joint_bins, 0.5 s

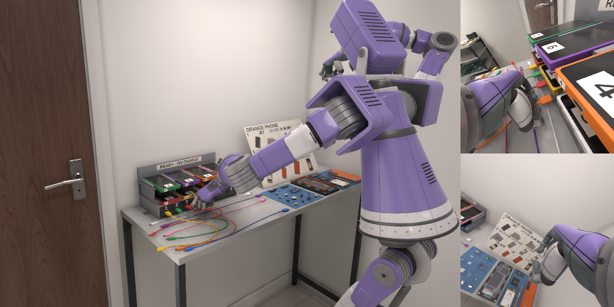R joints 17 126 27 114 112 -67 39, 400 -274 1331, 0 0 -100, 100 0 0, 11, tips 17 28 106, 17 66 108, 6 43 74, -10 40 66. L joints 60 40 -66 85 19 -93 141, 532 310 860, 35 -1 -94, 1 -100 2, 9, tips 16 -31 106, 17 -65 108, 6 -44 67, -10 -42 59. Torso joints 504. Base. Camera -479 1000 1428, 74 -61 -27, -63 -77 1

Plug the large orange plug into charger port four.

128 128 128 128 128 128 128 31 128 128 128 128 128 128 128 128 128 128 128 128 128 127 128 126 128 129 127 3 129 124 129 129 134 128 128 129 133 128 130 132 128 128 128 128
